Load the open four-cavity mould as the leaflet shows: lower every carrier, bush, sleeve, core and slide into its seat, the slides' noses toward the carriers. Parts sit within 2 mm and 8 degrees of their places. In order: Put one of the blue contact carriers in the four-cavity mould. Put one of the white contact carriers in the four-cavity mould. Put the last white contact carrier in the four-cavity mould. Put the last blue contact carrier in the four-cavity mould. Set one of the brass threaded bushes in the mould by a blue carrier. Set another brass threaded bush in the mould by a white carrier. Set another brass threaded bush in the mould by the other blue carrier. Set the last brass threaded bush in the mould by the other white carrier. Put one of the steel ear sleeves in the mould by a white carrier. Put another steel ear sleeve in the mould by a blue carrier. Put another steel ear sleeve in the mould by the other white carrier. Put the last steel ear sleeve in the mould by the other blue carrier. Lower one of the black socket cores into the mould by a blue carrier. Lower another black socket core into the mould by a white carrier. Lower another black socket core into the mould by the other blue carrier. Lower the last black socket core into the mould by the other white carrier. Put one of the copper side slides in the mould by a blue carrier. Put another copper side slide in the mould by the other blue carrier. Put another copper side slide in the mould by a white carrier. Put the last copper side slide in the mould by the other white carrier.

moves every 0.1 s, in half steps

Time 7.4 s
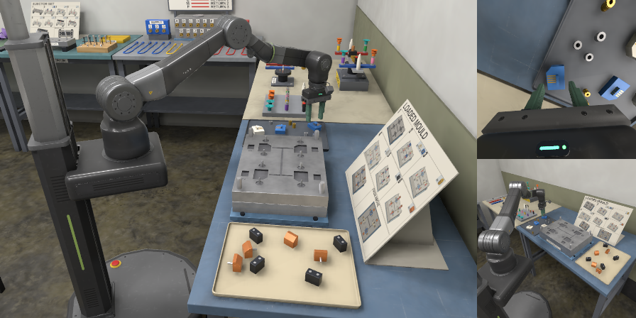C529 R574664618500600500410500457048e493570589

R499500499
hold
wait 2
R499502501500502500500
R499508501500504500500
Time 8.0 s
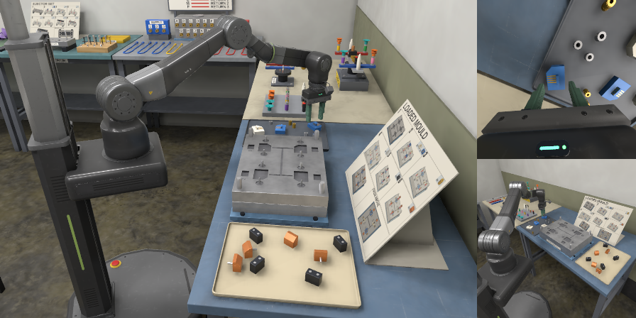C529 R574664618500600500409500458048e493570589

R499514501500504500500
R499518499
R499518499
R499516499
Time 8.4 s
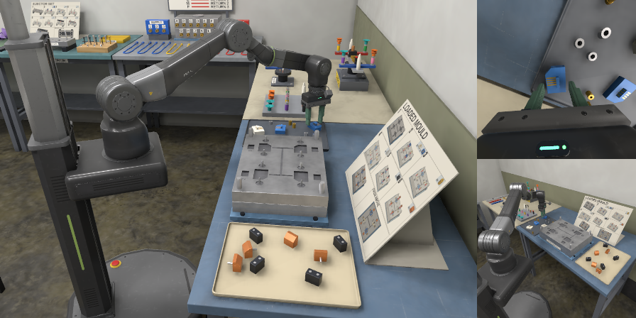C529 R574668618500600500409500459048e493573590

R499510499
R499506499
hold
hold
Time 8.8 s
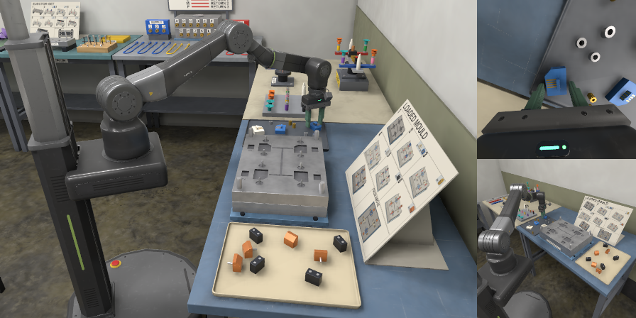C529 R574670618500600500409500459048e494574590

R499498499500500500480
hold
hold
hold
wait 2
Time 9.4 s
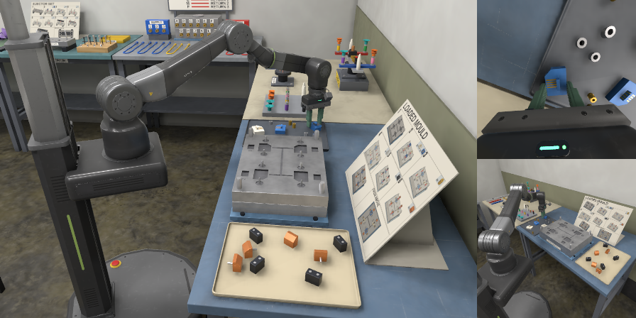C529 R574670618500600500409500459039e494574590

R494490491500502500490
R489482480
R479468459501506499500
R468458439500508500500
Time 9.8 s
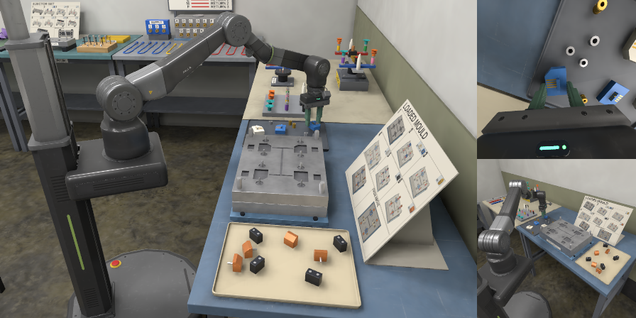C529 R571666612500600500407500463039e492567587

R461448423500510500500
R459448417500510500500
R457446416500510500500
R457446416499510501500
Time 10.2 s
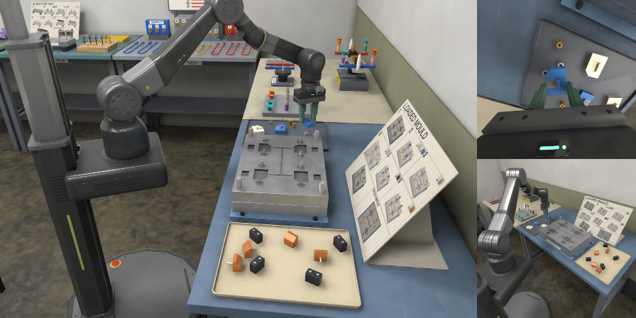C529 R562655595501600501405501470039e486548577

R457448416499512501500
R459452415499512501500
R457456413500510500500
R454464410500510500500
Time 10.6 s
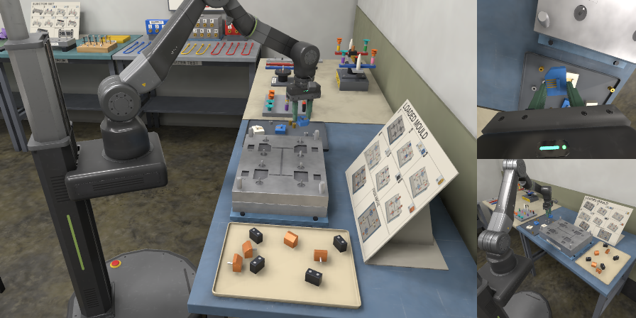C529 R553645576501600501403501478039e479534567

R453474406499512501500
R453486406499512501500
R453494406500512500500
R450498406500512500500
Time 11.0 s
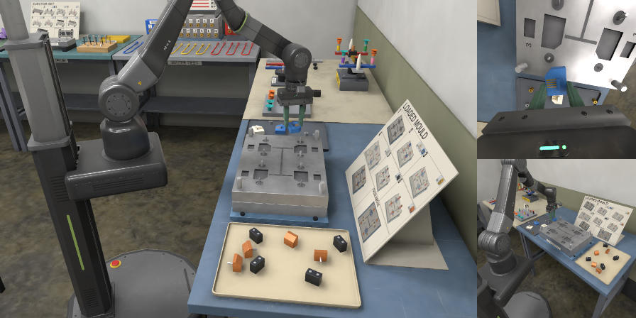C529 R543643556500600501401500487039e472525556

R452498405499514501500
R453498406499512501500
R453498406500512500500
R450498406500512500500
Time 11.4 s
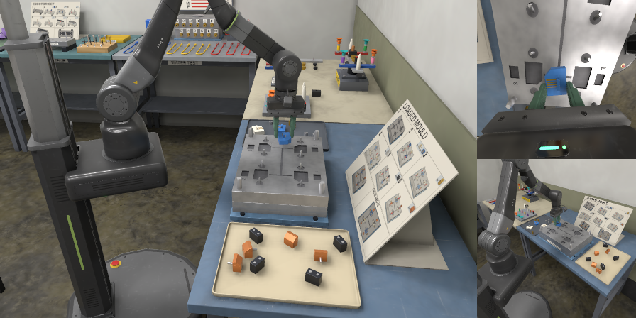C529 R532643535500600501400500496039e468519545

R452498405499512501500
R453498406499512501500
R453498406499512499500
R452498408499512499500
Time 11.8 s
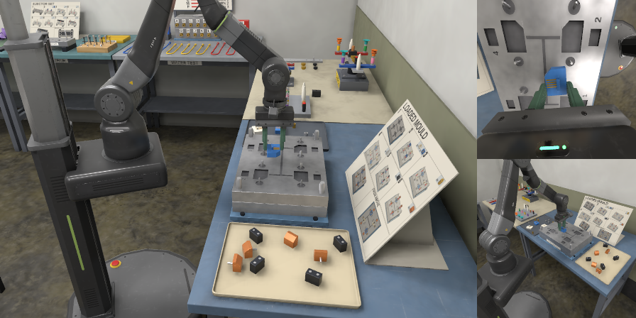C529 R522643514500600501400500505039e463516535

R453500412499512501500
R457504419499512501500
R468514439
R478522463500504500500
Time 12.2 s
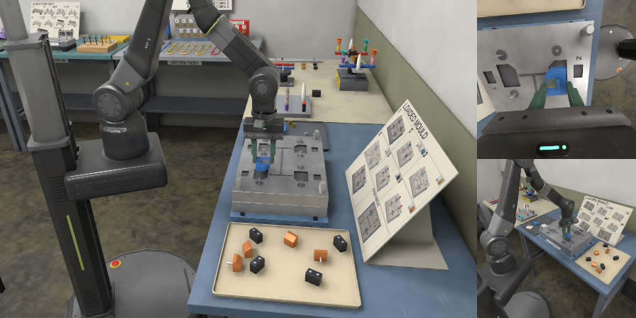C529 R514645499500600501401500512039e461515527

R489524483
R496520496
R499512501
R499506501
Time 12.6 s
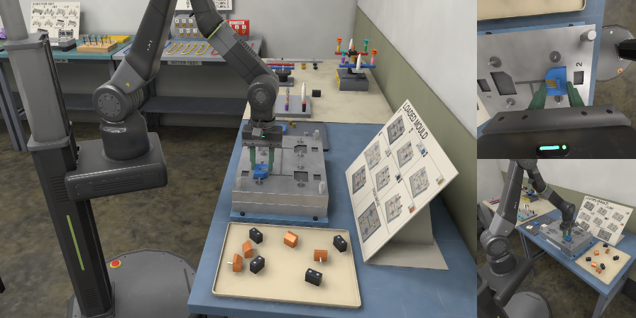C529 R514649498500600501401500513039e464517525

hold
R499500501
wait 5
R496498504
hold
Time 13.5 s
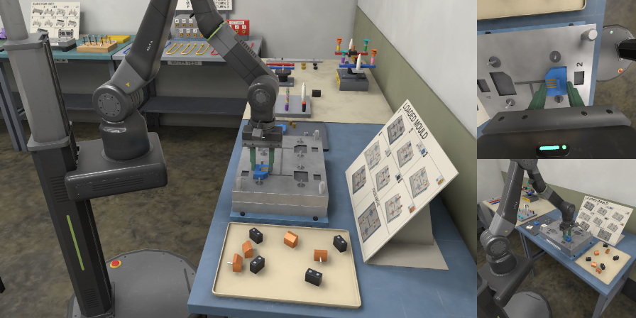C529 R514649498500600501401500513039e464517525

hold
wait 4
R497500503
R496500504500502500500
hold
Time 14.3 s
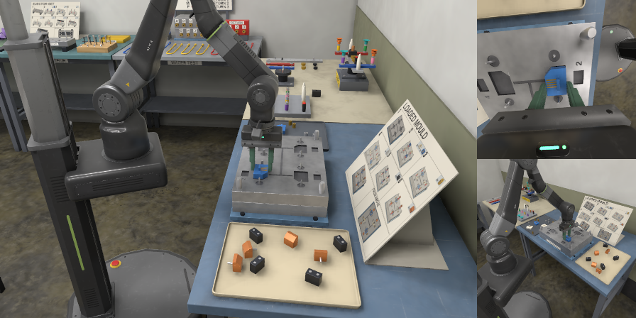C529 R513650498500600501401500513039e464517525

R497502500
R497506500
R499506501
R499506501
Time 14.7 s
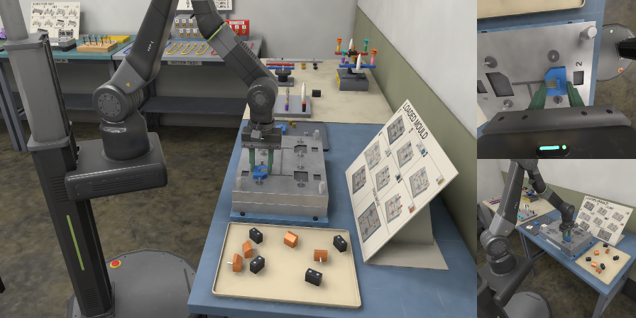C529 R513651498500600501401500513039e465518525

R499504501
R497502500
hold
hold
R497500503500500500514
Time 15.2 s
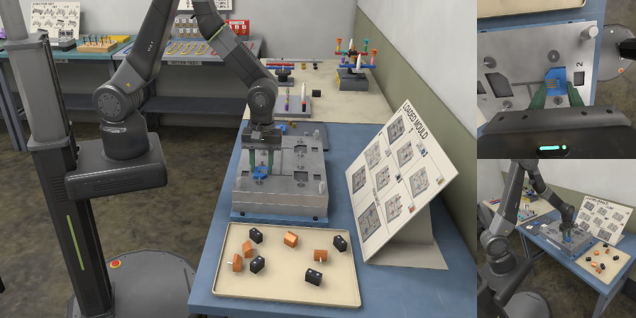C529 R513652498500600500401500513039e465518525

hold
hold
hold
hold
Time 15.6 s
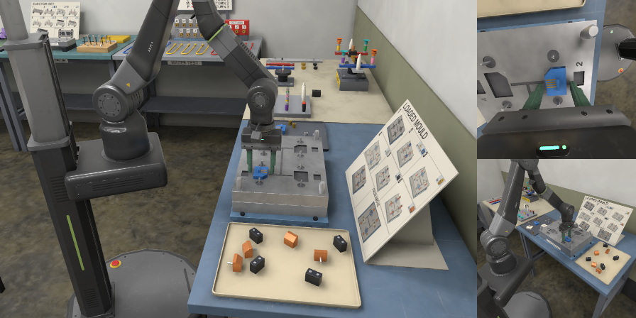C529 R513652498500600500401500513053e465518525

hold
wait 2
R499486507
R498470521499498499495
R499456548499496499500
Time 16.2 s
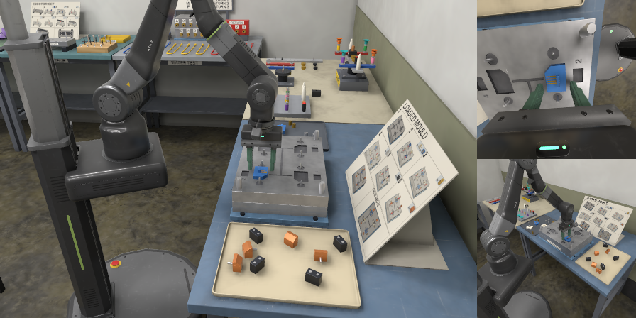C529 R513649500500600500401500513053e463517526

R499450574500494500500
R500456592500492500500
R499466602500492500500
R499482607501492501500
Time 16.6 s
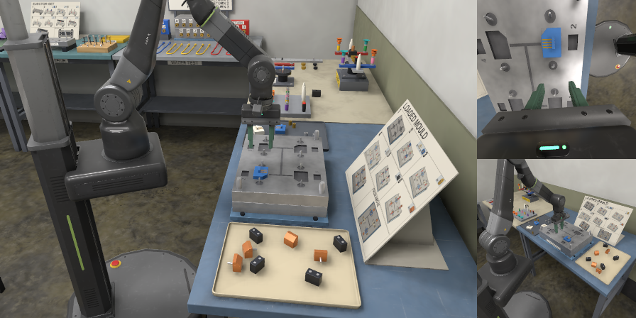C529 R514640519500600499400500508048e455511537

R500494609501490501500
R502500608501490499500
R500500609501490499500
R500498609501492501500
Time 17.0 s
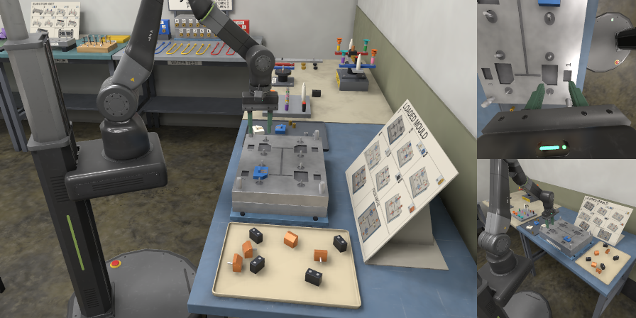C529 R514639542500600500400500500048e453511547

R502500610501492501500
R502506608501490499500
R500514606501490499500
R500526603503492500500
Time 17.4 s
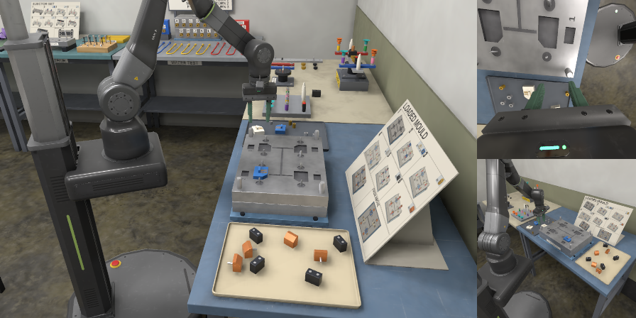C529 R515641566500600499400500493048e454513558

R502538602503492500500
R502544599500492500500
R500548598500492500500
R500548595501492499500
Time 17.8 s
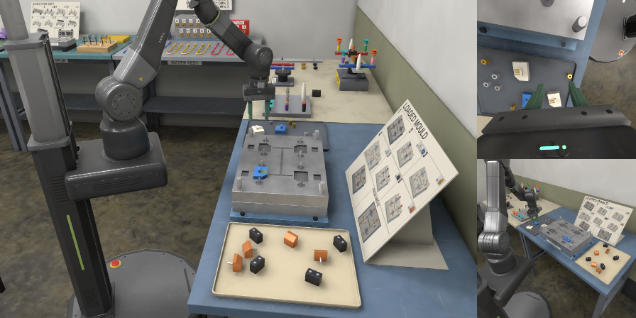C529 R516650588500600499401500488048e459520572

R499548593503492500500
R500544586503492500500
R501540575501494499500
R499528548501496499500
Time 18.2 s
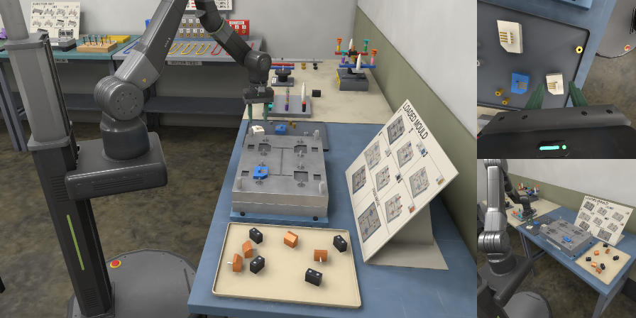C529 R516660607500600500402500482048e463529585

R498516521
R499508504
R499506499
hold
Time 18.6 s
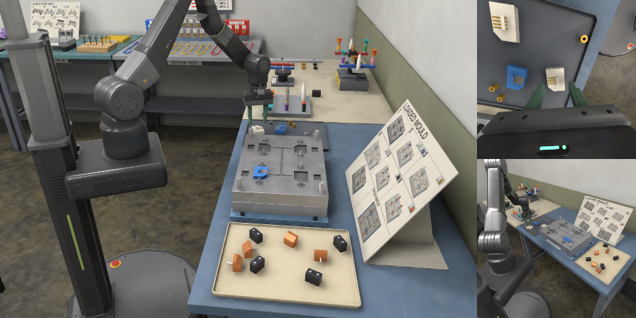C529 R516663610500600500402500481048e464531587

R500500497
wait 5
R500498497
hold
hold
hold
R499504496
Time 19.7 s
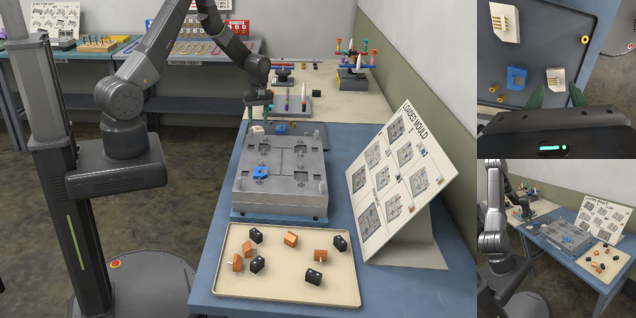C529 R516663610500600500402500481048e464531587

R500510494
R500516494
R500520497
R500522497
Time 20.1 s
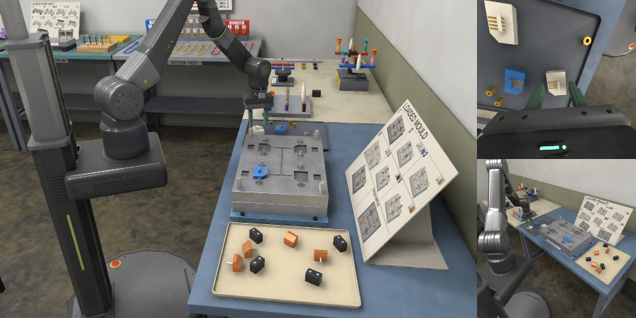C529 R516667609500600500402500481048e466533588

R500520497
R499512499
R499506499
hold
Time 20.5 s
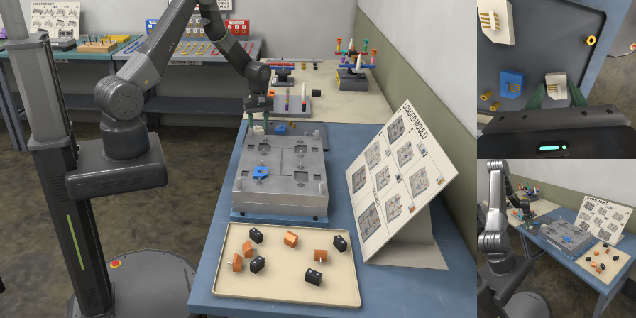C529 R517670609500600500402500481048e467535589

R499500499
R499500499500500500480
hold
hold
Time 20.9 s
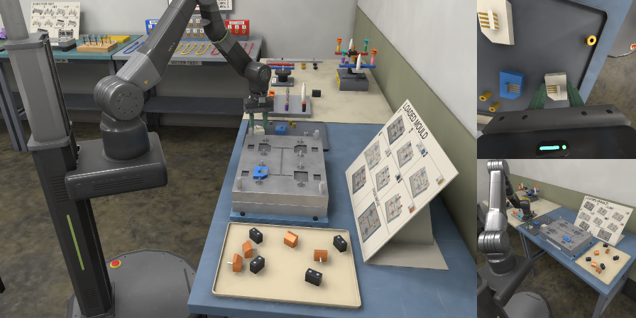C529 R517670609500600500402500481039e467535589

hold
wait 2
R500490492500496500500
R502480482500490500500
R506466460500474500500
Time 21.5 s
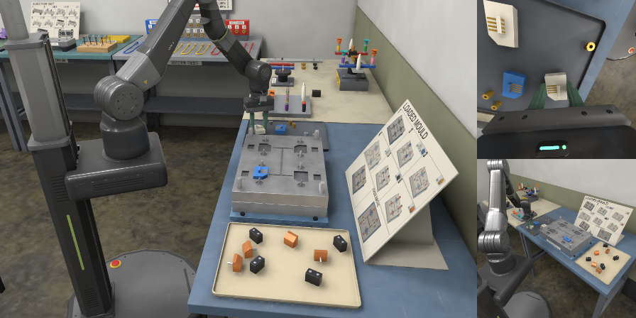C529 R517668606500600500403500475039e467534588

R511456439500460500500
R516446422500448500500
R518440415500442500500
R518438413500440500500
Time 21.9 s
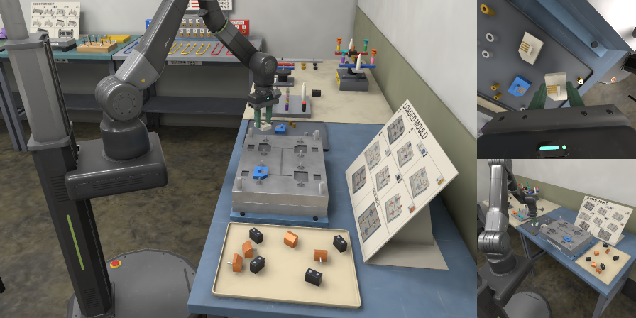C529 R521656590500600501420500440039e465526576

R518438413500440500500
R518442413499440501500
R517450411497440500500
R518462413499440499500
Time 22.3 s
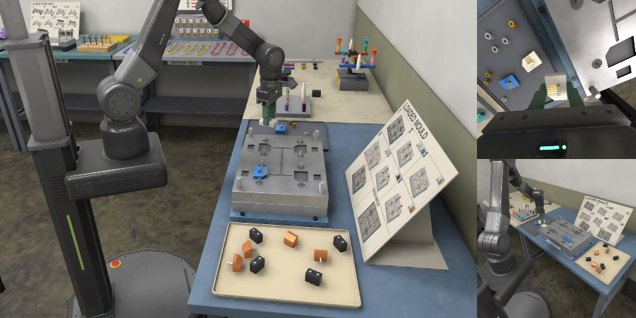C529 R525644571500600500455500411039e462519563

R518472413500440500500
R518484413500440500500
R518494413500440500500
R517500414499440499500
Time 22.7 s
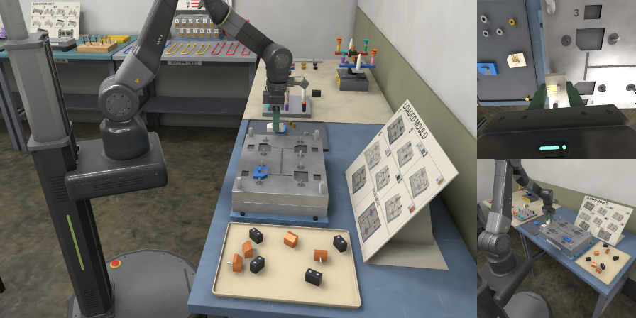C529 R528642554500600501492501400039e463517553

R517500414499438499500
R518498413499438499500
R518498413500440500500
R517498414500440500500
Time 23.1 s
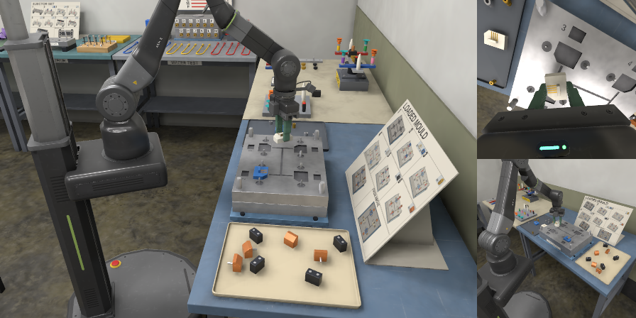C529 R533642533500600501543501410039e467518544

R517498414499440499500
R517498414499440499500
R518498413499440499500
R518500413500440500500
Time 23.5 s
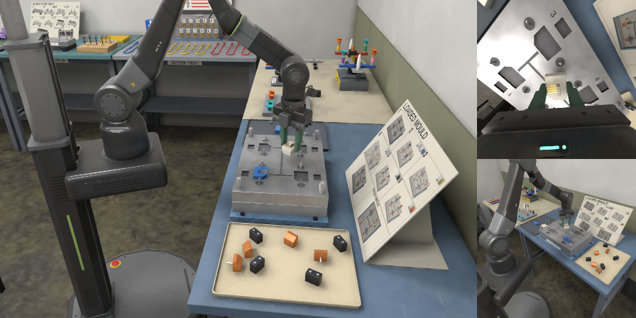C529 R537642514500600501578500437039e470521535

R518500415500440500500
R517498417499440499500
R515498421499442499500
R511510436499454499500
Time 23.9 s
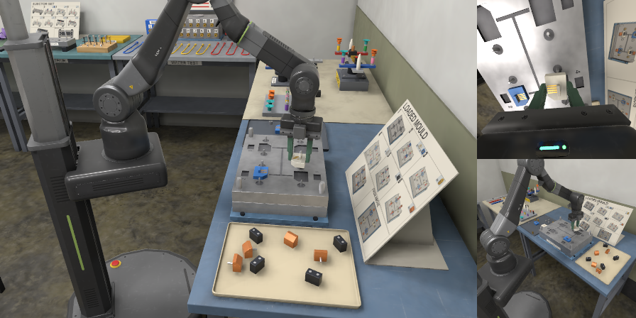C529 R541642496500600501597500476039e474525525

R508522456499468499500
R503526477499484499500
R501524493500494500500
R499516501
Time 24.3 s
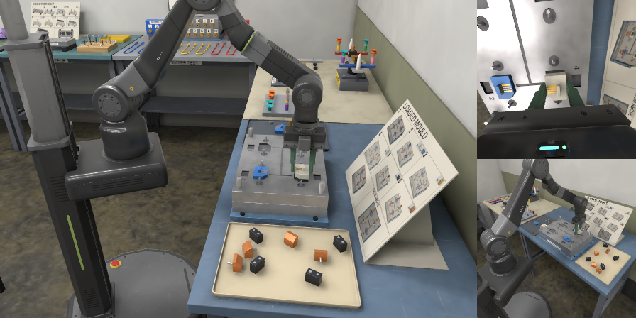C529 R542648491500600501599501487039e478529522

R499508501
hold
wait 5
R497498503
R496498504
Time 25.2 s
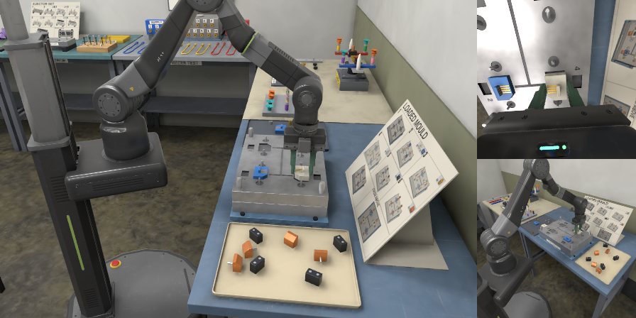C529 R542649491500600501599500487039e479530522

hold
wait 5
R497498503
R497500503
R497502503
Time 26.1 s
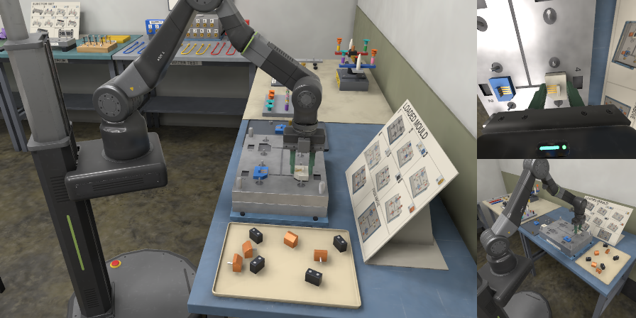C529 R542649492500600501599500487039e479529522

R499504501
R499506501
R499506501
R496506501
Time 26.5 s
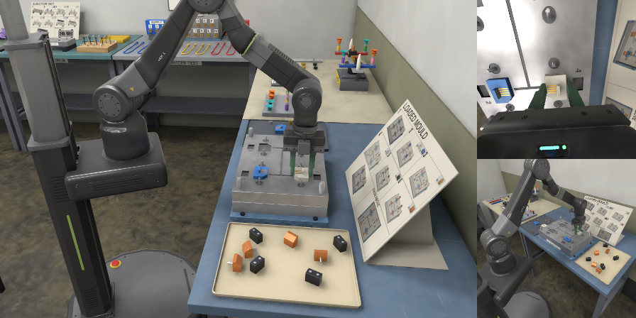C529 R542651492500600501599500487039e479530522

R496506501
hold
hold
R499500501500500500514
hold
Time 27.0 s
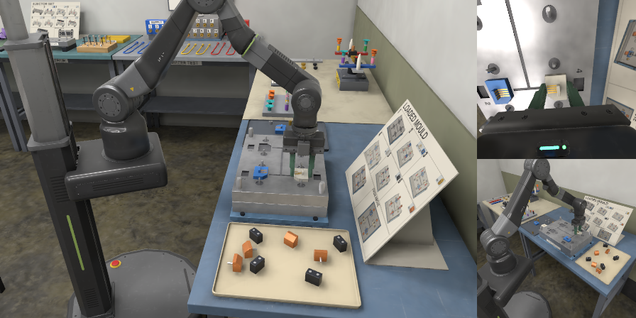C529 R542651492500600500599500487039e480530522

hold
hold
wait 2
R497486508
R497472523
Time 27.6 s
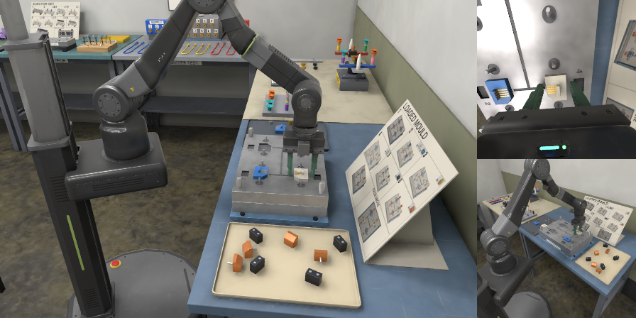C529 R542651492500600500599500487053e479530522

R497464551500498500500
R496466579
R499478599500496500500
R499490607
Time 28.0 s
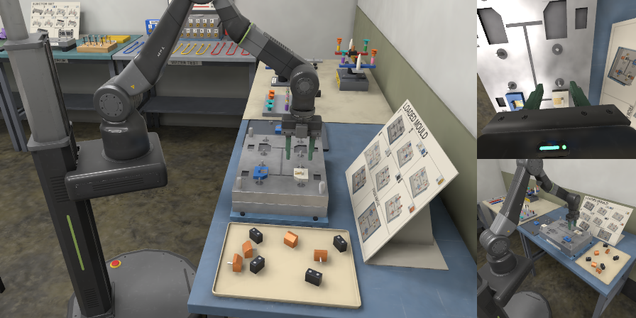C529 R542644508500600500599500489053e475525531

R497498612500496500500
R497498612500496500500
R496498610500496500500
R496498610501496499500
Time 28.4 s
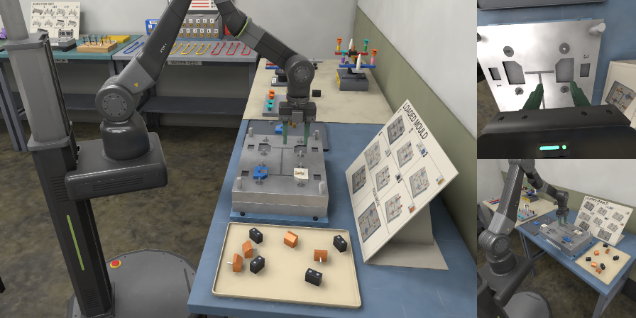C529 R542644532500600500600500491053e474524543

R497498612501496499500
R497500612500496500500
R497508609500496500500
R497516606501496501500
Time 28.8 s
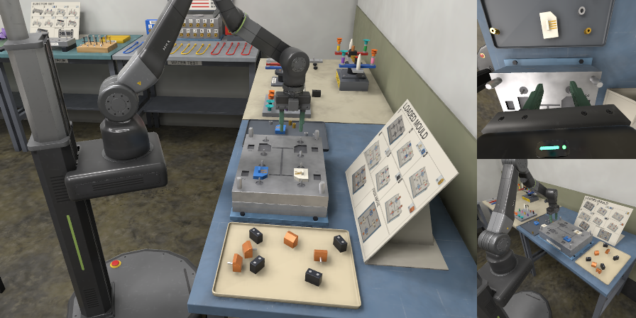C529 R541645556500600499600500494053e472524555

R499532602503496500500
R499548596501496499500
R499556588
R496558576500498500500
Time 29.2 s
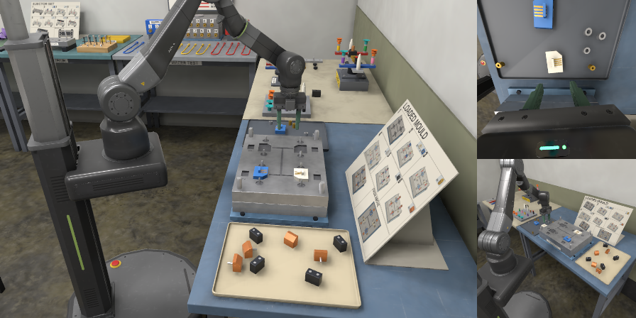C529 R542655577500600500600500497053e476531567

R497548551
R498534527
R499518507
R499508501
